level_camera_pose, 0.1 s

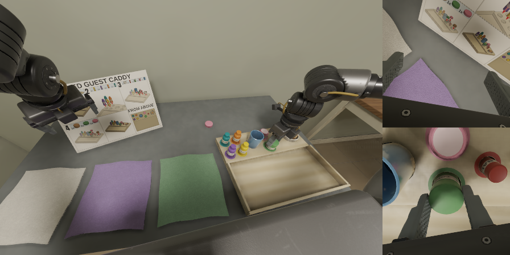R 371 482 341, 0 100 0, 89 0 45, 43. L -365 291 289, -35 87 34, 69 0 72, 110. Base. Head -11 49. Camera 555, 0 75 66, 100 0 0
R593620335500600500589500545043 L409573322465587534569500572110 B500500500 E500500

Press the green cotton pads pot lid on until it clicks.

R593622335500600500589500545033 L409573322465587533569500572110
